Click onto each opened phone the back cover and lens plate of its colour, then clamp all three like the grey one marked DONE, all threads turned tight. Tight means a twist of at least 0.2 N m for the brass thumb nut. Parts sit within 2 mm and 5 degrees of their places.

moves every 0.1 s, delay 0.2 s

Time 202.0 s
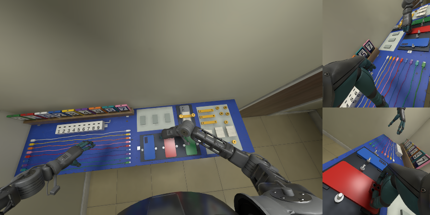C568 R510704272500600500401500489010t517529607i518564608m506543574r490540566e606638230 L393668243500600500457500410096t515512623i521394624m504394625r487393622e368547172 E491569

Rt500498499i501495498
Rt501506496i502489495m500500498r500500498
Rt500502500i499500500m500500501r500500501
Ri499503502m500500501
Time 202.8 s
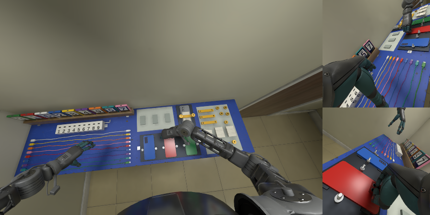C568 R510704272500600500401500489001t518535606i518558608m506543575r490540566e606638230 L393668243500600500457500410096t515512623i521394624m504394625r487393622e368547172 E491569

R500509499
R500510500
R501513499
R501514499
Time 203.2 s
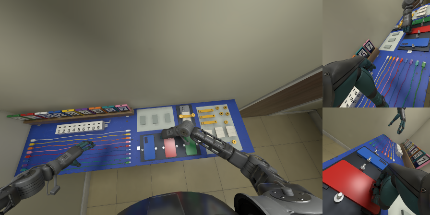C568 R509705272500600500401500489000t518535606i519558607m506543574r490540566e605639229 L393668243501600500457500410096t515512623i521394624m504394625r487393622e368547172 E491569

R502514499t500501501i500500502m500500499r500500499
R503513499t500502501i500499502m500500498r500500498
R503508499t500498502i499503503r500500499
R504503498t499492503i498510504m500500501r500500501
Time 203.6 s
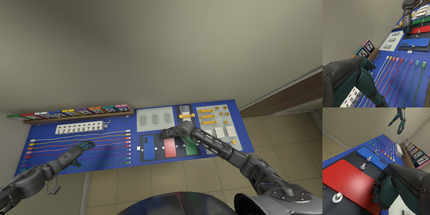C568 R509706272499600500401499489000t518537603i519556604m506543574r490540566e605639229 L393669243501600500457500410096t515512623i521394624m504394625r487393622e368547172 E491569

R504495498t499487504i497514504
R503489499t499487504i497514504
R500486500t500491502i499509501
R500488501t500497500i500503500
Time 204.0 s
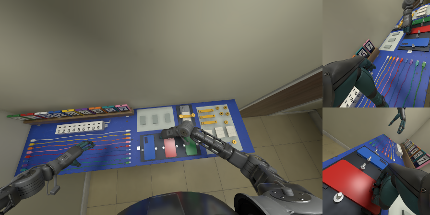C568 R510705272500600500401500489006t517532605i518563607m506543574r490540565e606639229 L393668243501600500457500410096t515512623i521394624m504394625r487393622e368547172 E491569

R500493500i500500499
Ri500499500
hold
hold
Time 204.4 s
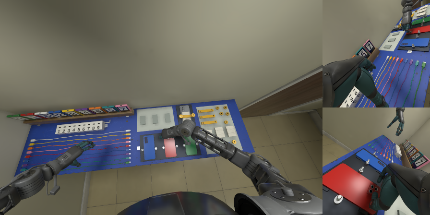C568 R510701272500600500401500489018t517524607i517571608m506543574r490541566e607638229 L393668243501600500457500410096t515512623i521394624m504394625r487393622e368547172 E491569

R500501500 L500501500
Re498497499 Le498501500
Re497494499 Le497501501
Re496491499 Le496500501
Re496489499 L500501500e496501501
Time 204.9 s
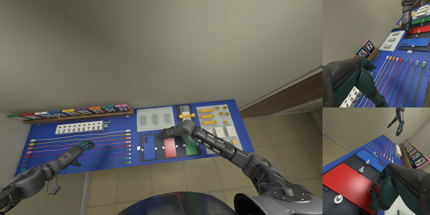C568 R510701272500600500401500489017t517524607i517570608m506543574r490541566e607638229 L393669243501600500457500410096t515512623i521394624m504394625r487393622e368547172 E491569

R500501500e495486499 Le496501501
Re494484499 Le495500502
Re494483499 Le496500502
Re493483499 Le497500501
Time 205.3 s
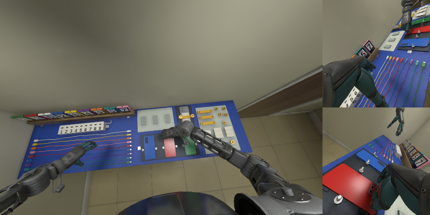C569 R512705271500600500400500491017t517524607i517570608m506543574r490541566e607637226 L395673244501600500455500411096t515512623i521394624m504394625r487393622e367551174 E491569

Re493483499 Le497500501
Re494484499 Le498500501
Re494486500 Le499500501
R500499500e495488500 Le499499500
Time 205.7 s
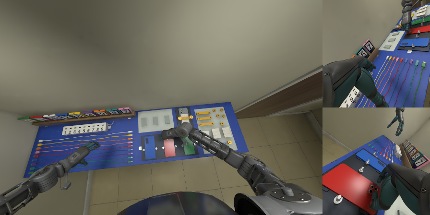C569 R508712267500600500401500490017t517524607i517570608m506543574r490541566e600637223 L391679238501600500456500410096t515512623i521394624m504394625r487393622e363558169 E491569

Re496490500 L500499499e500499500
hold
Re498496500 Le500499500
L500500500
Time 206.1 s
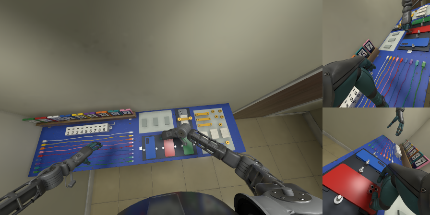C569 R512718271500600500401500490017t517524607i517570608m506543574r490541566e602638227 L396686243501600500456500410096t515512623i521394624m504394625r487393622e366564174 E491569

hold
hold
hold
hold
